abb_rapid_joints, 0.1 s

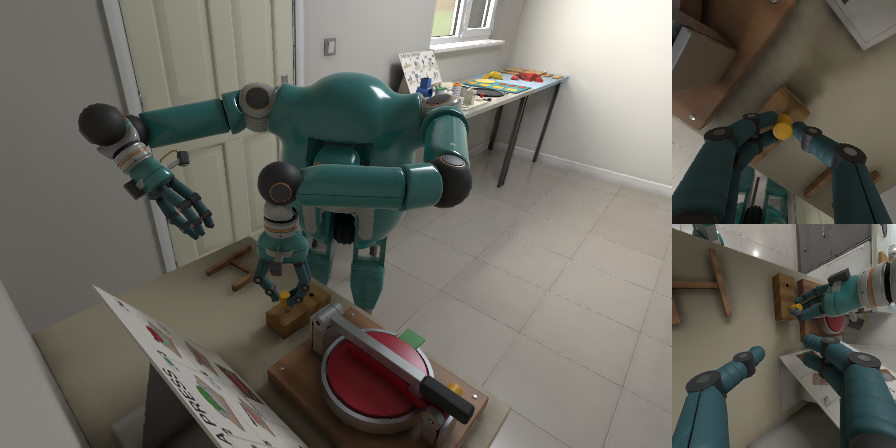R joints 57 72 -23 101 113 -80 -22, 473 -210 197, 9 66 -74, 44 64 63, 41, tips 0 -30 146, 12 29 147, -12 28 146. L joints 95 23 -67 77 -97 94 -12, 488 -42 79, 1 0 -100, 11 -99 0, 13, tips 0 16 146, 12 -15 147, -12 -13 147. Torso joints 468. Base. Camera 1030 137 579, -85 -13 -51, -17 98 4
T_ROB_R: MoveAbsJ [56.9,71.6,-23.0,101.5,113.3,-80.1,-22.1], vmax, fine, tool0;
T_ROB_R: g_MoveTo 41.4;
T_ROB_R: Set_thumb [0.0,-29.9,145.7];
T_ROB_R: Set_index [11.5,28.8,146.8];
T_ROB_R: Set_middle [-11.5,28.4,146.4];
T_ROB_L: MoveAbsJ [95.1,23.3,-66.7,76.5,-96.9,94.1,-12.0], vmax, fine, tool0;
T_ROB_L: g_MoveTo 13.0;
T_ROB_L: Set_thumb [0.0,16.3,145.7];
T_ROB_L: Set_index [11.5,-14.8,146.6];
T_ROB_L: Set_middle [-11.5,-12.7,146.8];
Set_torso [468.2];
Set_base [0.0,0.0,0.0];

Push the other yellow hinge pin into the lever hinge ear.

T_ROB_R: g_MoveTo 41.6;
T_ROB_R: Set_index [11.5,29.3,146.7];
T_ROB_R: Set_middle [-11.5,28.6,146.4];
T_ROB_L: g_MoveTo 0.0;
T_ROB_L: Set_thumb [0.0,-15.7,126.7];
T_ROB_L: Set_index [11.5,9.2,134.6];
T_ROB_L: Set_middle [-11.5,12.3,133.8];
